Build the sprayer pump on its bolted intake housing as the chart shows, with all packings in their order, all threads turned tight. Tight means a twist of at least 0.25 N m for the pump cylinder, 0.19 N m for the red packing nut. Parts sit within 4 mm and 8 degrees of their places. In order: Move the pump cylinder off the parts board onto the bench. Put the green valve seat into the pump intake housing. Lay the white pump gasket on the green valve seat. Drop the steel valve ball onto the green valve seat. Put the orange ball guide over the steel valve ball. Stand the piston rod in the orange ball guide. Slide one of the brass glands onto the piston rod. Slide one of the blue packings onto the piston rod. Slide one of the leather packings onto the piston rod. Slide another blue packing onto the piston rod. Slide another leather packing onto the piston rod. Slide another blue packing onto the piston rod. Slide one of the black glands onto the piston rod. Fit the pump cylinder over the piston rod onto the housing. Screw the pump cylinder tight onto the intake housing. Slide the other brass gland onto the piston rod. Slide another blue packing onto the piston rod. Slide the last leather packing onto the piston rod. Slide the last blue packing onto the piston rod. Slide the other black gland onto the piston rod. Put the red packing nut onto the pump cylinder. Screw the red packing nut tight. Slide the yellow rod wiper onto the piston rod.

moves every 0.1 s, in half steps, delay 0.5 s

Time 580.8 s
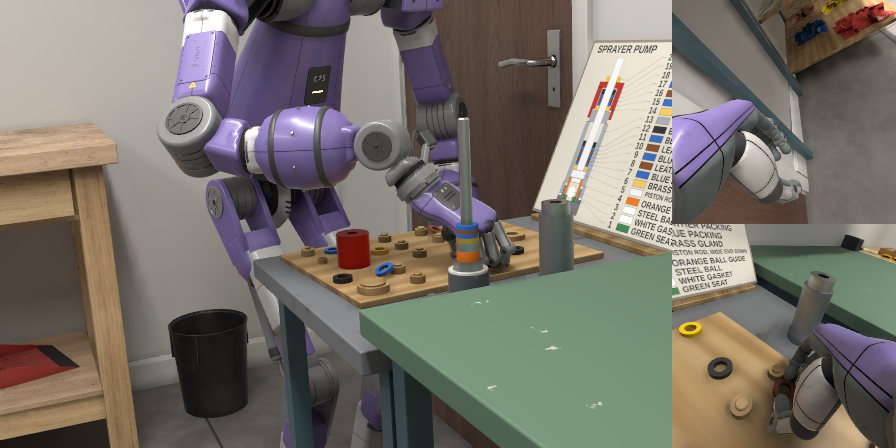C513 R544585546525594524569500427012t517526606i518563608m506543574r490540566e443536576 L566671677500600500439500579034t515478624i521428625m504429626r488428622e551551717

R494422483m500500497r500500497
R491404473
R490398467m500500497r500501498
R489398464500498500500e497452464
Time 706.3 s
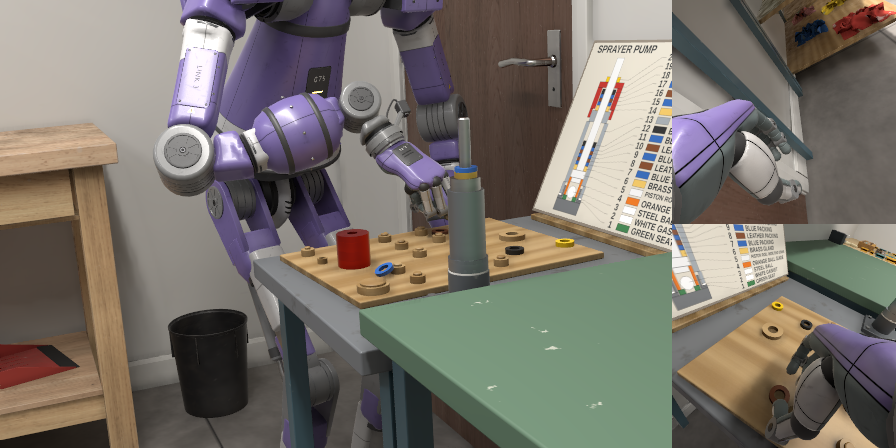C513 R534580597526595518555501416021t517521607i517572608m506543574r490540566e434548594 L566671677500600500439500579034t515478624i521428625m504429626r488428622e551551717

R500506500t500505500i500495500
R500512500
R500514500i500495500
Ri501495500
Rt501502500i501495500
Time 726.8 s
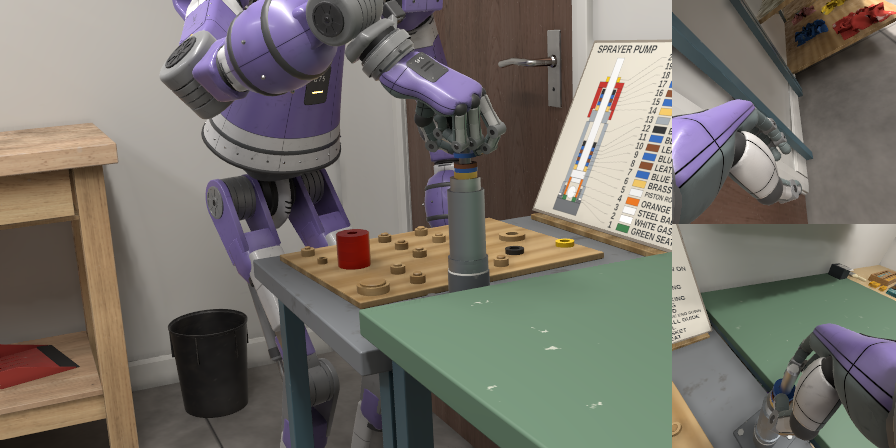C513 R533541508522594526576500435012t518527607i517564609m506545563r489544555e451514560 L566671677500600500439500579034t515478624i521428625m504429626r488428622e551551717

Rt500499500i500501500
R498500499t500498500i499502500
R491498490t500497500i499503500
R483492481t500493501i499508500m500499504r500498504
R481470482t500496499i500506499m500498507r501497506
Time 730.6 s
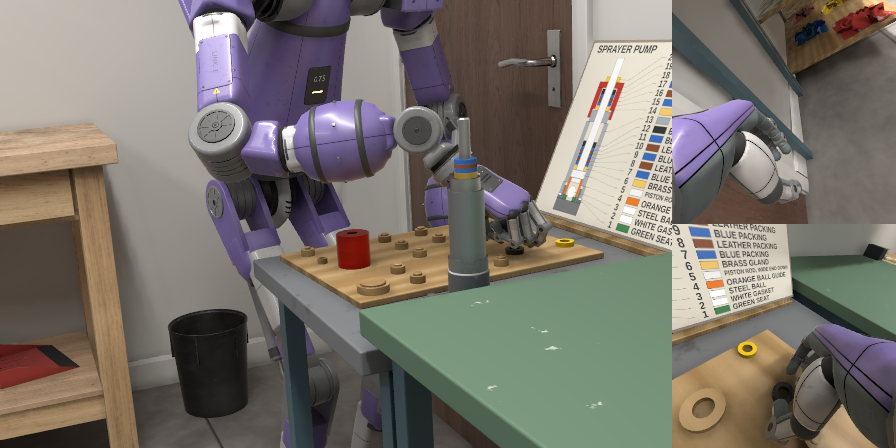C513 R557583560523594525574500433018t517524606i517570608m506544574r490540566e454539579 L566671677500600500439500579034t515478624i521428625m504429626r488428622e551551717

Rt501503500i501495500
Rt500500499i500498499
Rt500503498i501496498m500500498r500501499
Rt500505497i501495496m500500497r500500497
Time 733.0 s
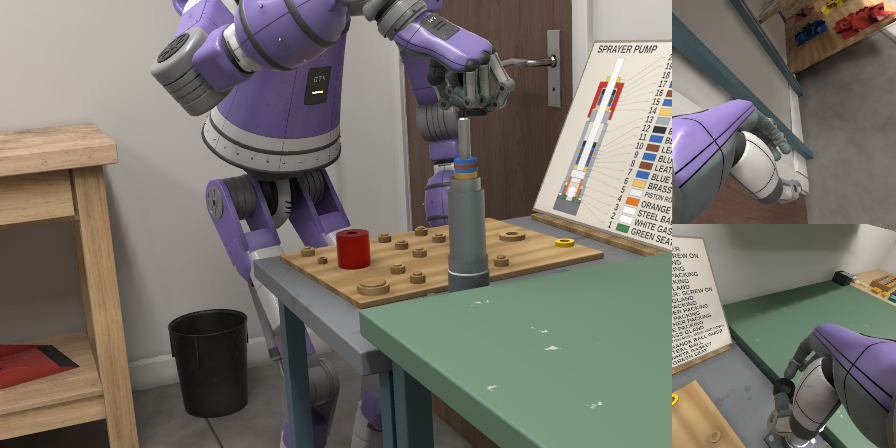C513 R537526519523594526575500434012t518528607i518564608m507545563r490542556e449510558 L566671677500600500439500579034t515478624i521428625m504429626r488428622e551551717

hold
hold
hold
R506502507
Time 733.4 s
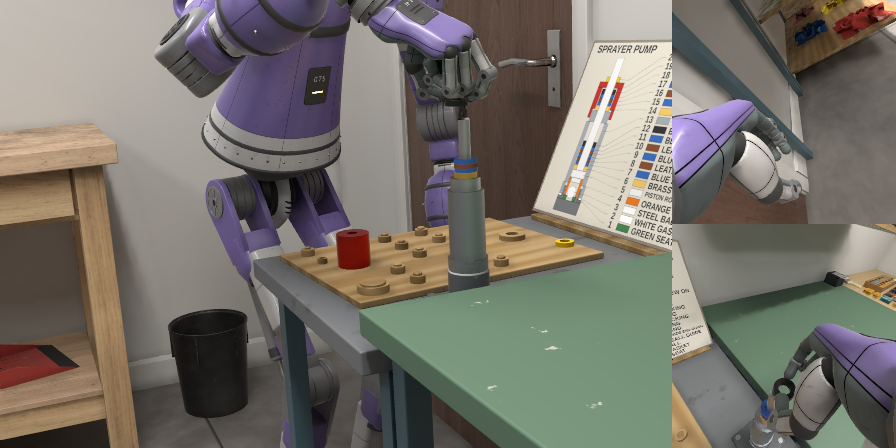C513 R530525505523594527576500435012t518528607i518564608m507545563r490542556e451505557 L566671677500600500439500579034t515478624i521428625m504429626r488428622e551551717

R512502514
R514504517
R512506516
R509510512
R503512505
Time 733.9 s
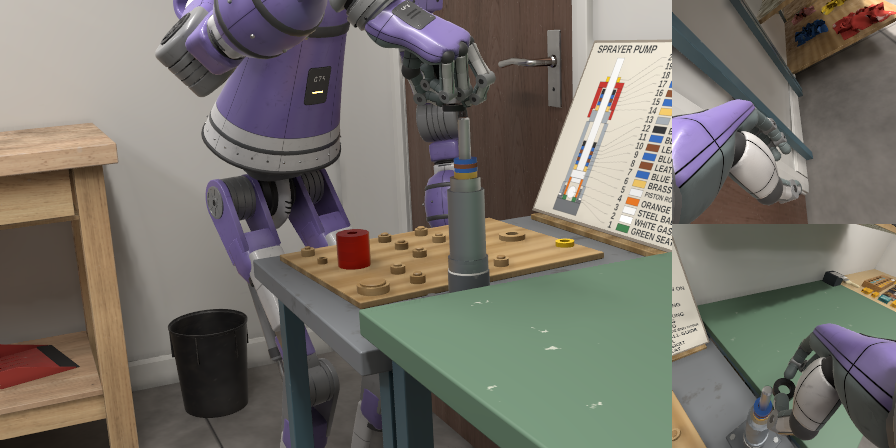C513 R530525505523594526576500435012t518528607i518564608m507545563r490542556e451505557 L566671677500600500439500579034t515478624i521428625m504429626r488428622e551551717

R502514501
R500514500t498503498r500501500
R500518500
R500522500
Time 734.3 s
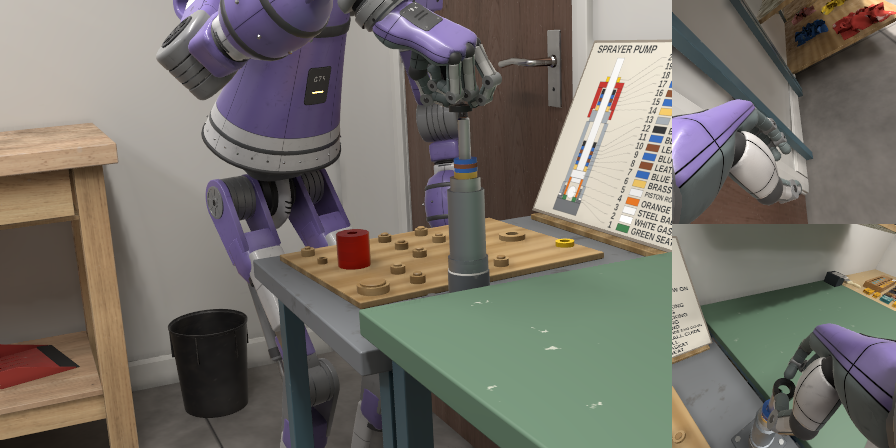C513 R533527508522594526576500435012t518528607i518564608m507545563r490542556e451507557 L566671677500600500439500579034t515478624i521428625m504429626r488428622e551551717

R500534500
R500542500
R500538500
R500528500
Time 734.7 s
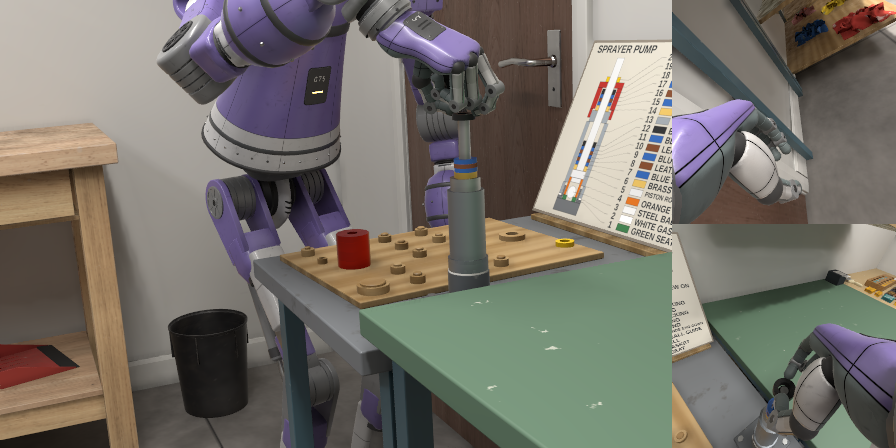C513 R533530508522594526576500435012t517528607i518564608m507545563r490543556e451508558 L566671677500600500439500579034t515478624i521428625m504429626r488428622e551551717

R500514500
R500506500
hold
hold
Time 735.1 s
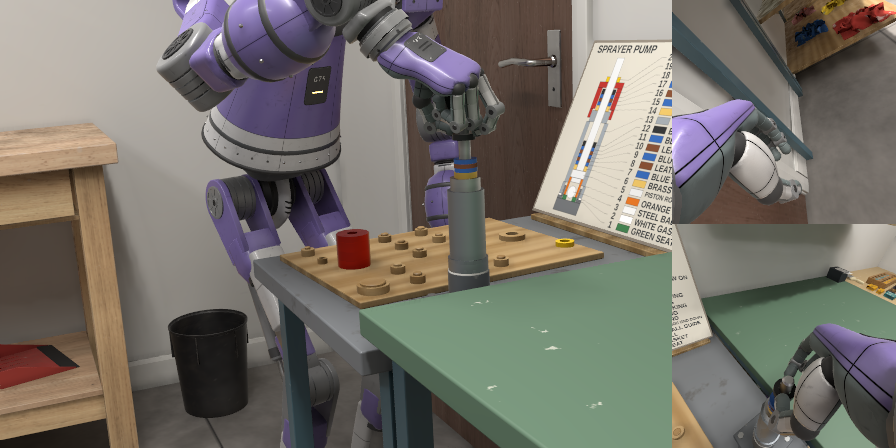C513 R533537508522594526576500435012t517528607i518564608m507545563r490543556e450512559 L566671677500600500439500579034t515478624i521428625m504429626r488428622e551551717

R500502500t500502499i501496499
R500504500t501500500i500499500
Rt500499500i500501500
R500500498t500498500i500502500
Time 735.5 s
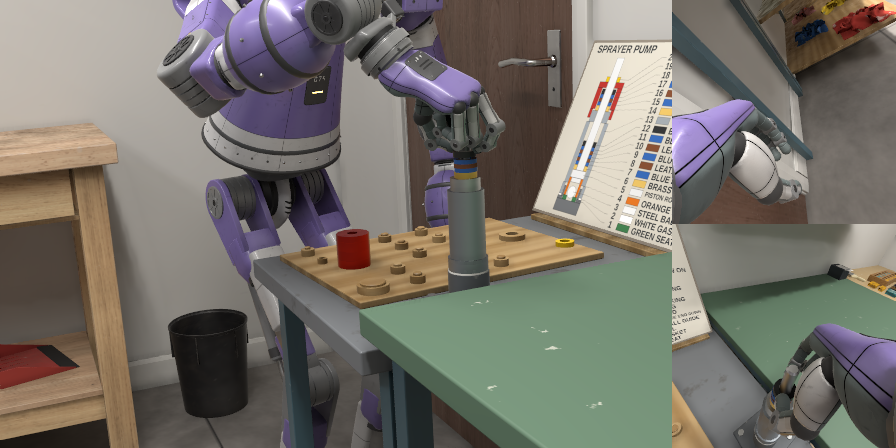C513 R533539508523594526576500435012t517528607i518564608m507545563r490543556e450512559 L566671677500600500439500579034t515478624i521428625m504429626r488428622e551551717

R491498490t499497500i500503500
R483496481t499493501i499508499m500499504r500498504
R477492473t500495500i499506499m500498507r500497506
R477490473t500497499m500498507r500497507
R486494483m500500506r500499506
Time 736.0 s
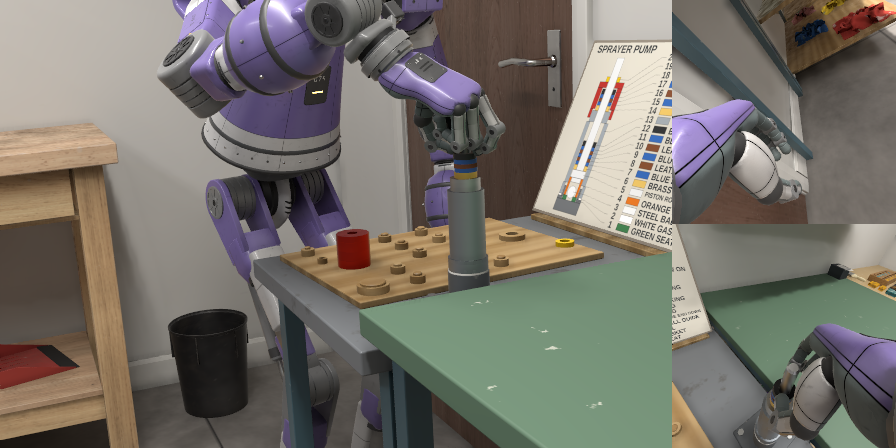C513 R533540508522594526576500435014t517527607i518566609m507545563r490543556e450513559 L566671677500600500439500579034t515478624i521428625m504429626r488428622e551551717

R494498493m500501504
Rm500501503
Rr500500501
hold
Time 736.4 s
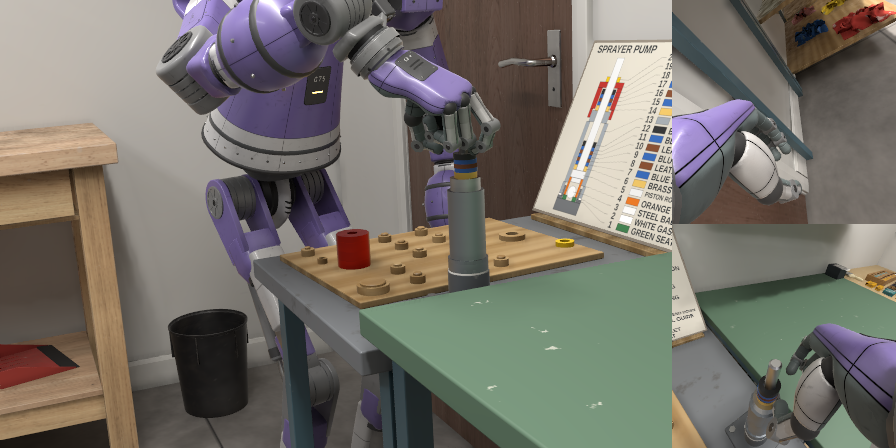C513 R529538503523594526576500435021t516521607i517572608m507543569r490540562e450511559 L566671677500600500439500579034t515478624i521428625m504429626r488428622e551551717

Rt501498505i500504506m499500505
Rt501490513i501514514m499502521
Rt502478517i501526516m498522542
Rt498471511i504528509m500555544
Rt499478504i505515503m501554529
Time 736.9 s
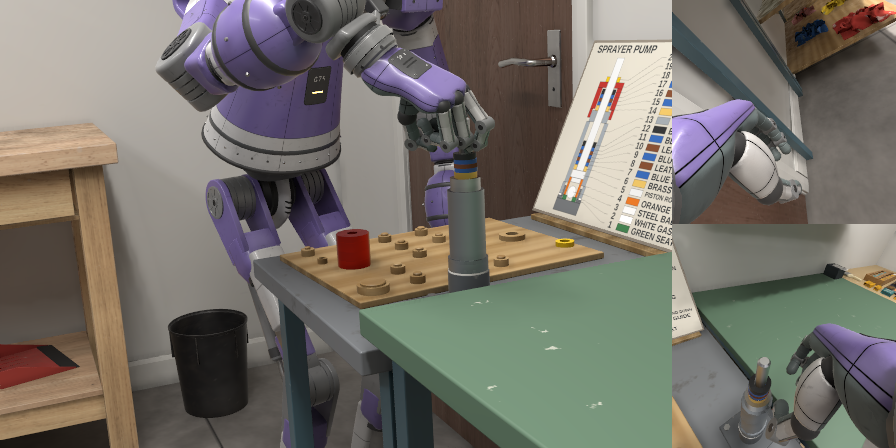C513 R528538502523594526576500435022t516521606i517572608m507544574r490540566e450510558 L566671677500600500439500579034t515478624i521428625m504429626r488428622e551551717

Ri506504500m502537510
Rt499496500i504502500m501518500
Rt499498499
Rt499503501i500499500m500501499
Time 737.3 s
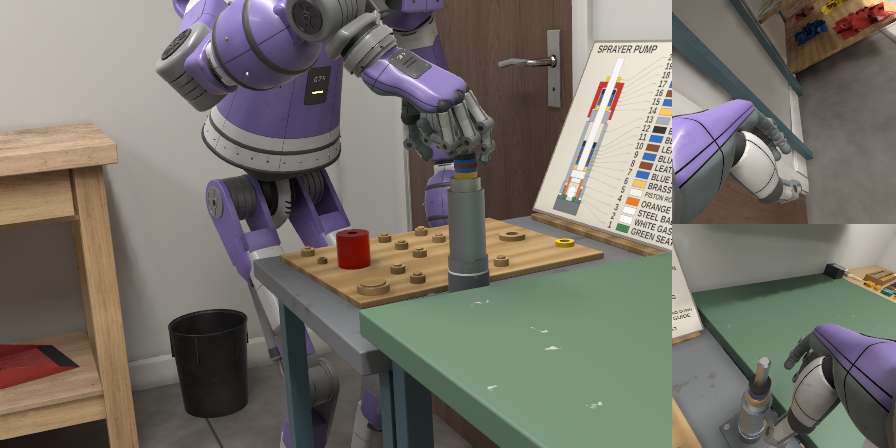C513 R528538502522594526576500435066t518501623i518599625m504564616r490540566e450510558 L566671677500600500439500579034t515478624i521428625m504429626r488428622e551551717

R485502499t499512501i500489501m500492500
R465506500t500515501i500486501m500488500
R436512501i500488500m500488500e442502506
R412516503t500506500i500489500m500488500
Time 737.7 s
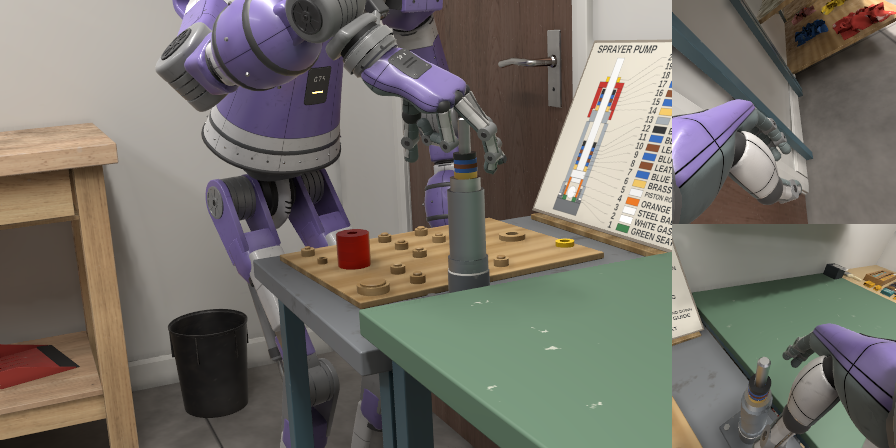C513 R528538502522594526576500435096t516488623i524606624m506605625r490540566e450510558 L566671677500600500439500579034t515478624i521428625m504429626r488428622e551551717

R398522511499498502500i500495500m500490500
R399526527497496503500t499501498i500495500m500495500
R415530550493492504500t500503500m500497500
R440532574489488507500t500505500
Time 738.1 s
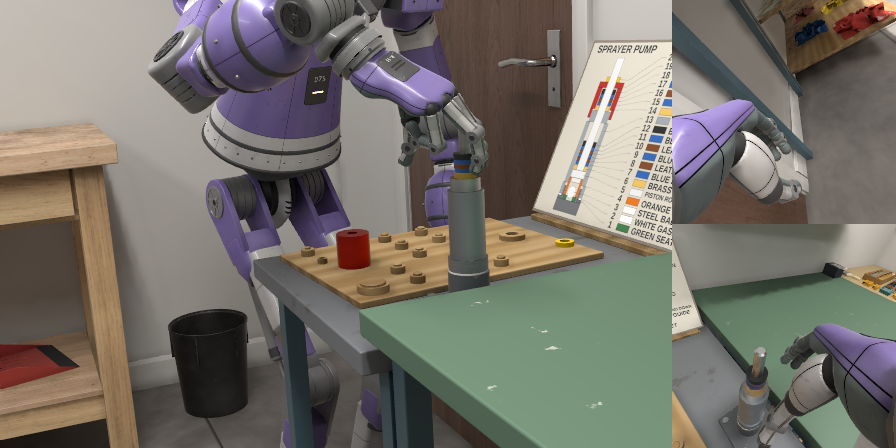C513 R522539503522594526576500435076t515502626i524592625m506594625r490540566e444511559 L566671677500600500439500579034t515478624i521428625m504429626r488428622e551551717

R469534592488484509500t500505500
R490532601486482510500t500501500i500499500
R501532605486482510500t500504500i500497500m500497500r500500499
R504532608486482510500t500501500i500499500m500499500r500500501
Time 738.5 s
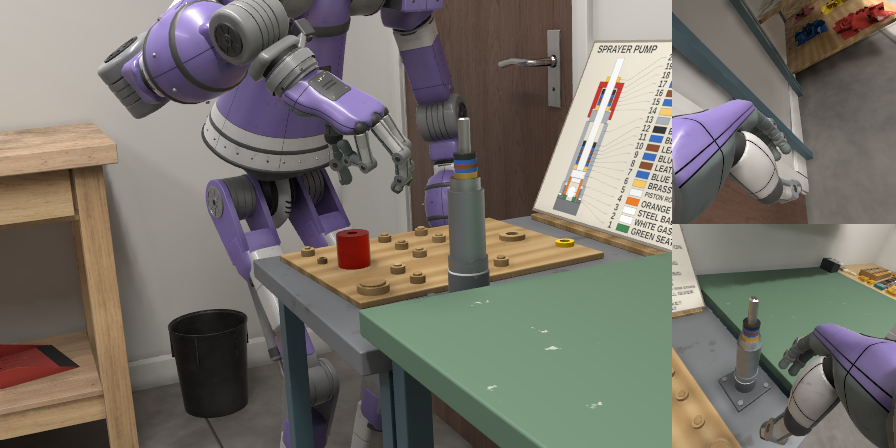C513 R500546510519596522578499438064t515506625i524584625m506585625r490540566e423512566 L566671677500600500439500579034t515478624i521428625m504429626r488428622e551551717

R505532606486482510500i500501500m500501500
R505532606484484510500m500501500r500500501
R503538598486484510500i500501500
R503544590487486507500
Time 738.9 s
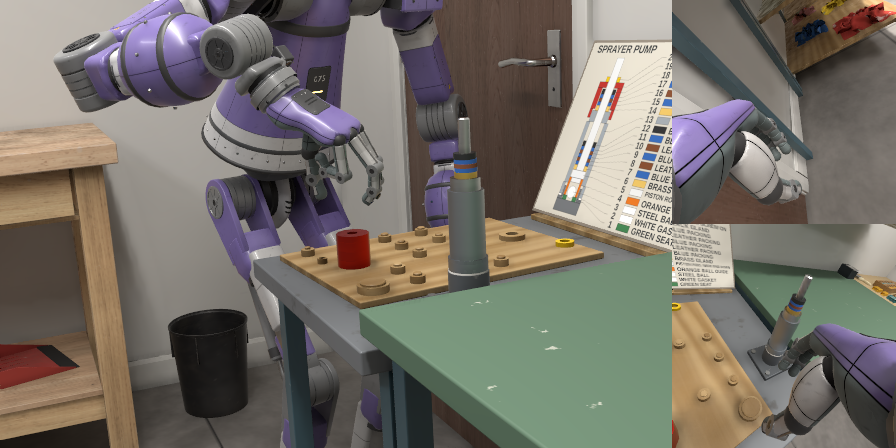C513 R497552529511598514585498447059t515509625i524583625m506583625r490540565e408509573 L566671677500600500439500579034t515478624i521428625m504429626r488428622e551551717

R503544561493490506500
R501542531497494503500
R500530508
R500514502
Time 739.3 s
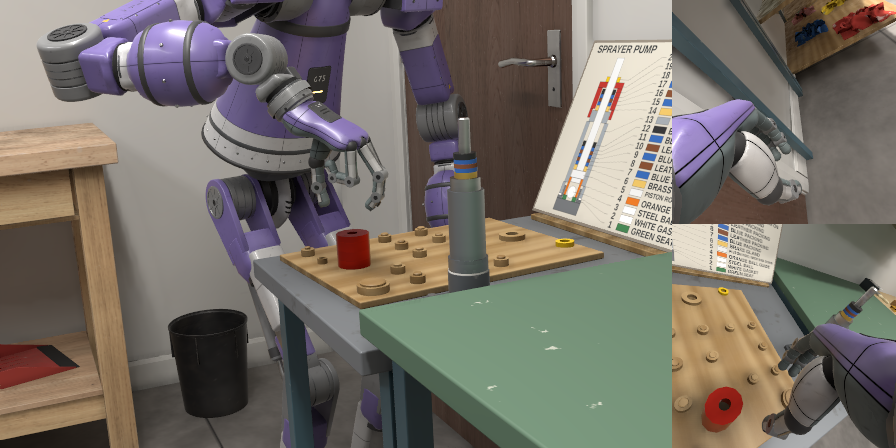C513 R498559550503600504590499457059t515510624i524584625m506584625r490540566e402506577 L566671677500600500439500579034t515478624i521428625m504429626r488428622e551551717

R500502500
hold
hold
hold
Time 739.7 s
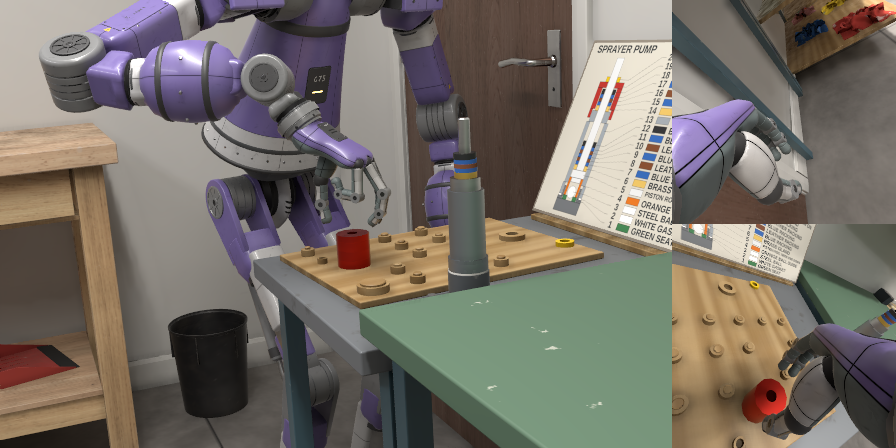C513 R498567558500600500592500462059t515510624i524584625m506583625r490540566e402510579 L566671677500600500439500579034t515478624i521428625m504429626r488428622e551551717

R500506500
R500514500
R500520500
R500522500
R500522500
R500518500
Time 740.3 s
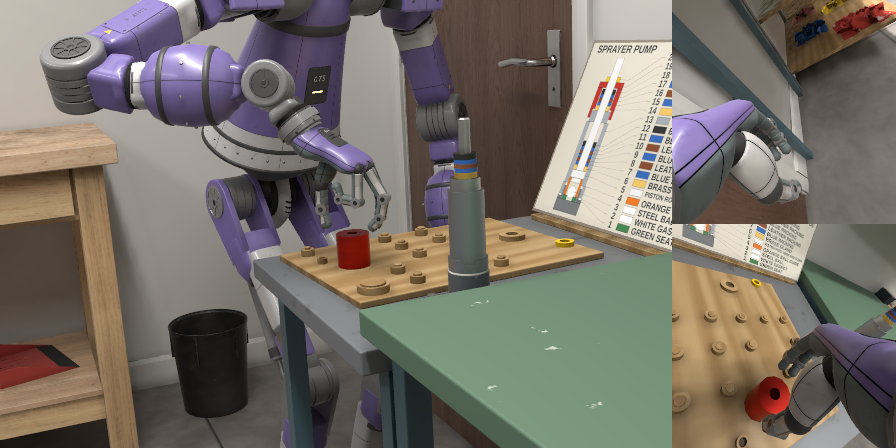C513 R498568558500600500592500462059t515510624i524584625m506583625r490540566e402511579 L566671677500600500439500579034t515478624i521428625m504429626r488428622e551551717

R500510500
hold
hold
hold
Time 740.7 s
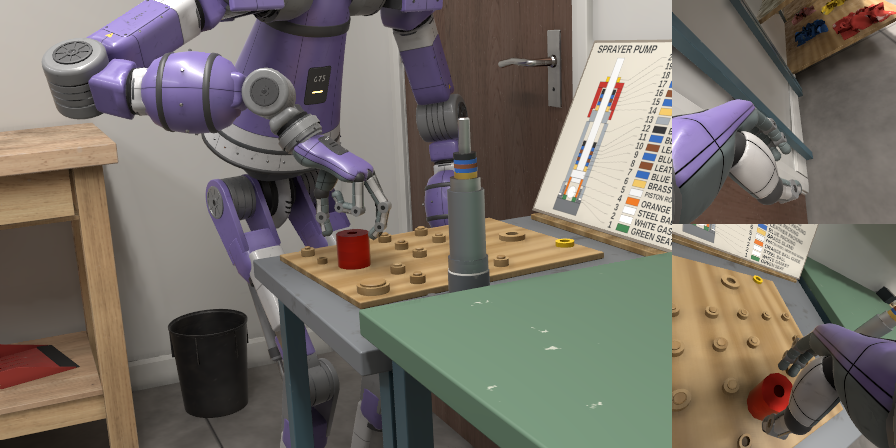C513 R498572558500600500592500462059t515510624i524584625m506583625r490540566e403513580 L566671677500600500439500579034t515478624i521428625m504429626r488428622e551551717

Rt500505500i500495500m500495500
hold
Rt500505500i500495500m500495500
Rt500504500i500495500m500495500
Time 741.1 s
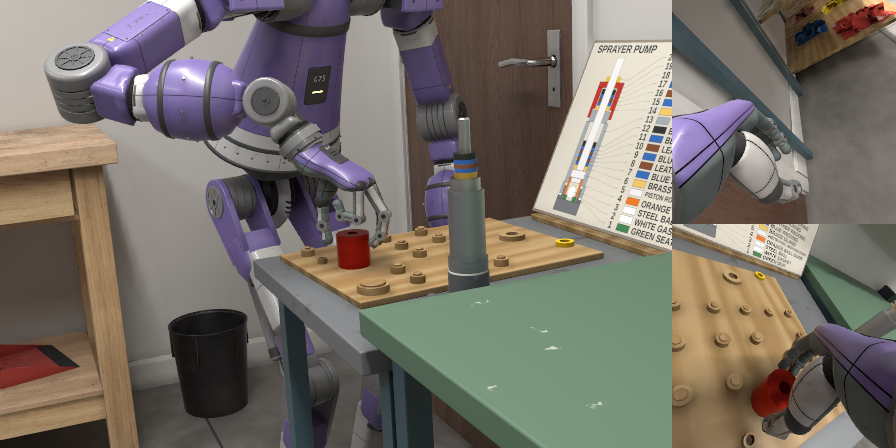C513 R498573558500600500592500462059t515510624i524584625m506583625r490540566e403514581 L566671677500600500439500579034t515478624i521428625m504429626r488428622e551551717

Rt500504500i500495500m500495500
Rt500504500i500495500m500495500
Rt500504500i500501500m500495500
Ri500498499m500498499
Rt501510498i499495499m500496498r500500497
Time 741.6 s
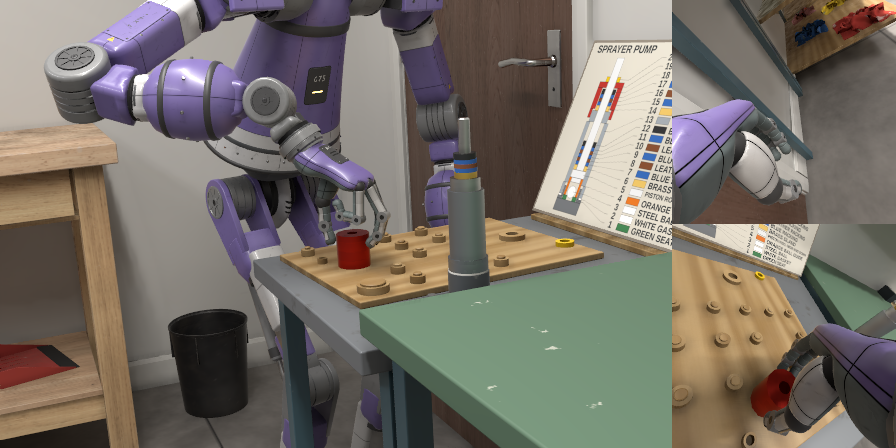C513 R498573558500600500592500462047t515515624i524578625m506577625r490540566e403514581 L566671677500600500439500579034t515478624i521428625m504429626r488428622e551551717

Rt501517497i499491499m500493498
R500494500t501517497m500492498r500500497
R500482500t501517497i499490499m500491498r500500497
R504460493r500500497
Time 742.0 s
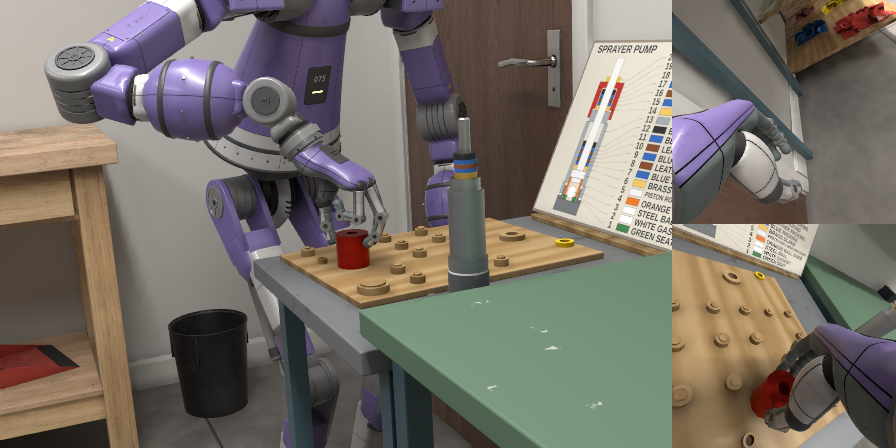C513 R498573558500600500592500462043t515517625i524575625m506574625r490540566e403514581 L566671677500600500439500579034t515478624i521428625m504429626r488428622e551551717

R514438480500496500500r500500497
R524422463500494500500t501518496r500500497
R530418445500492500500
R535420440500490500500r500501497
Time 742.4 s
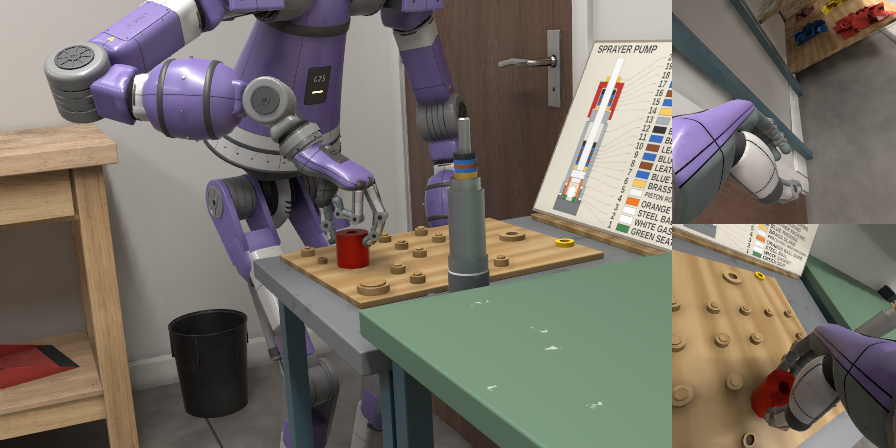C513 R498571558500600500592500462040t515519624i524574626m506573625r490540562e403513580 L566671677500600500439500579034t515478624i521428625m504429626r488428622e551551717

R538418437500490500500
R538418437500490500500
R538418437500490500500r500501499
R538420437500490500500
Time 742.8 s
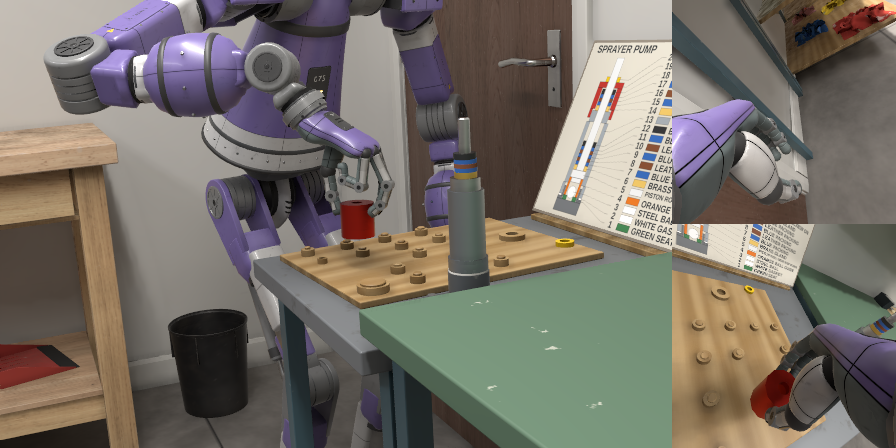C513 R503556549500600500594500466040t515519624i524574626m506573625r490540559e407510575 L566671677500600500439500579034t515478624i521428625m504429626r488428622e551551717

R538420437500490500500
R536422438498490500500r500501499
R538418435498490499500
R539422433500490498500
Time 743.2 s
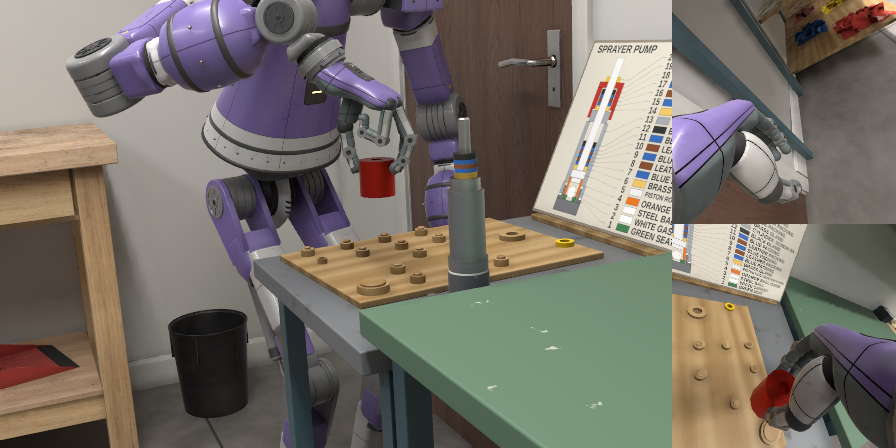C513 R510541538500600500596500472040t515519624i524574626m506573625r490541557e419511567 L566671677500600500439500579034t515478624i521428625m504429626r488428622e551551717

R543428430500488500500
R547446423498488500500
R551470413498488500500
R545496421498492500500
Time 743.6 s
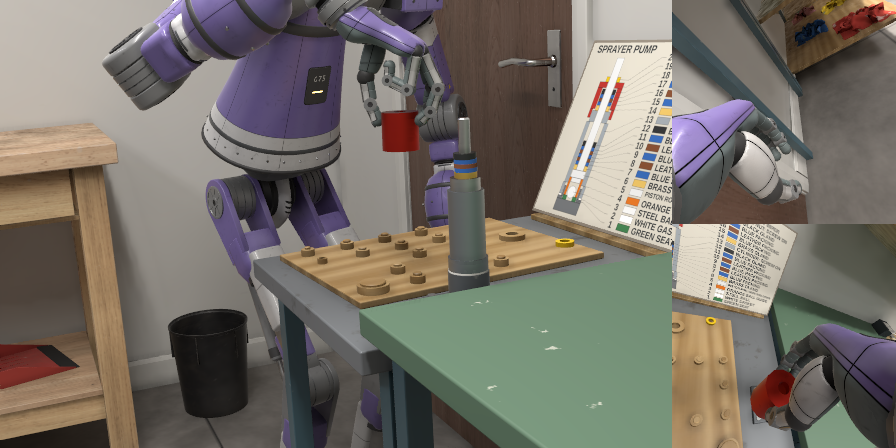C513 R518524524500600500598500480040t515519624i524574626m506573625r490543556e436507559 L566671677500600500439500579034t515478624i521428625m504429626r488428622e551551717

R535510440498494499500
R520514464
R508510484498500500500
hold
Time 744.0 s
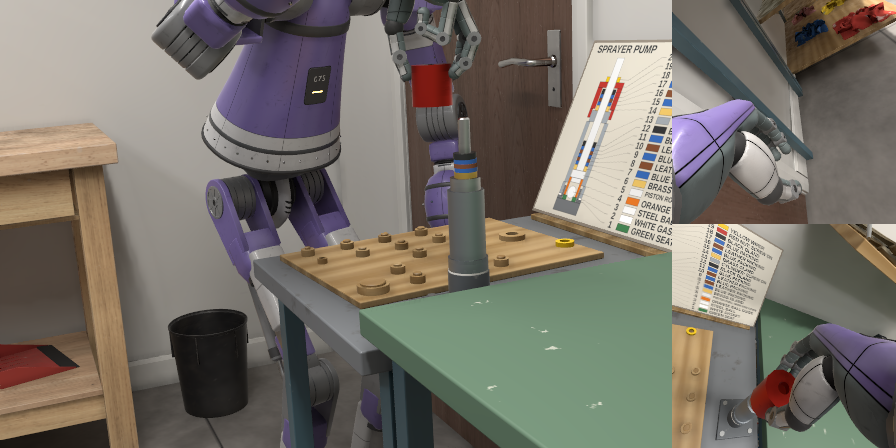C513 R528513506500600501600500490040t515519624i524574626m506573625r490543555e456496554 L566671677500600500439500579034t515478624i521428625m504429626r488428622e551551717

hold
hold
hold
R500500508
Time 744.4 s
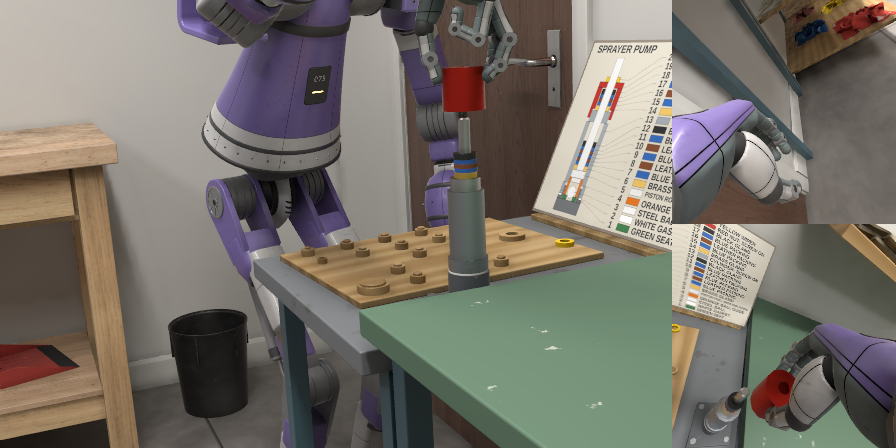C513 R532515500500600500600500492040t515519624i524574626m506573625r490543555e467489554 L566671677500600500439500579034t515478624i521428625m504429626r488428622e551551717

R500502516
R500502527502500500500
R502504533
R503516530504500499500
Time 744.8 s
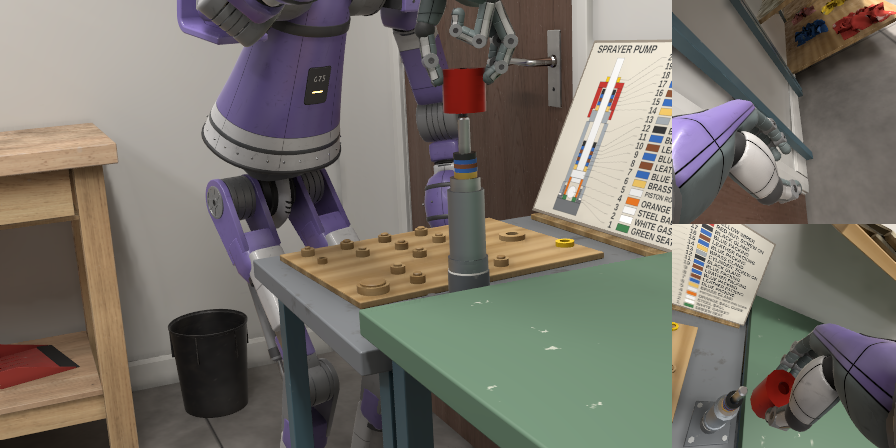C513 R532515500500600500600500492040t515519624i524574626m506573625r490543555e467489554 L566671677500600500439500579034t515478624i521428625m504429626r488428622e551551717

R501530522
R501542512
R499546504
R500538500
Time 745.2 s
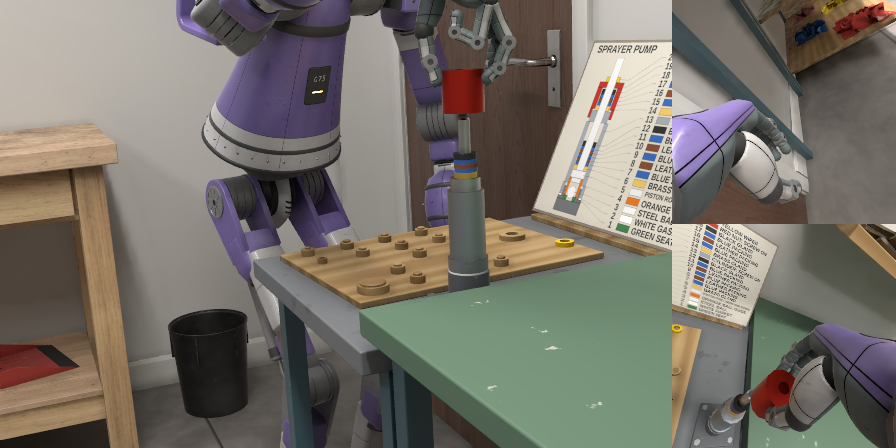C513 R532515504500600501600500492040t515519624i524574626m506573625r490543555e464494554 L566671677500600500439500579034t515478624i521428625m504429626r488428622e551551717

R500524500
hold
R500502500
hold
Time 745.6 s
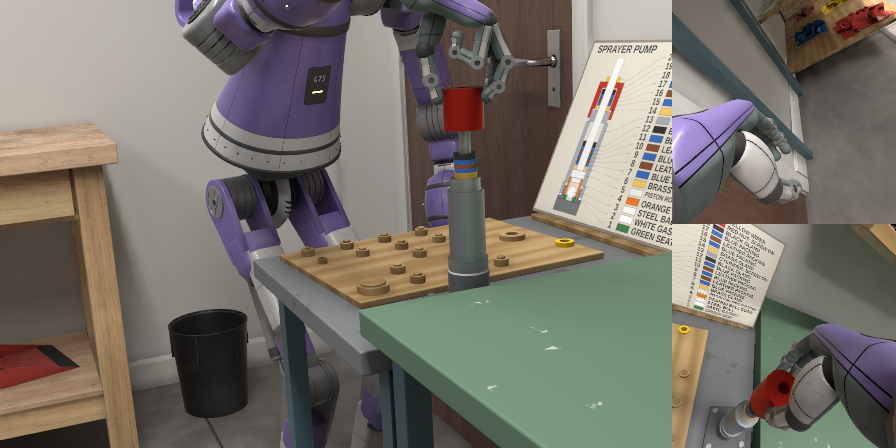C513 R533524508500600502600500492040t515519624i524574626m506573625r490543555e461500555 L566671677500600500439500579034t515478624i521428625m504429626r488428622e551551717

R500500500
hold
R500504500
R500506500
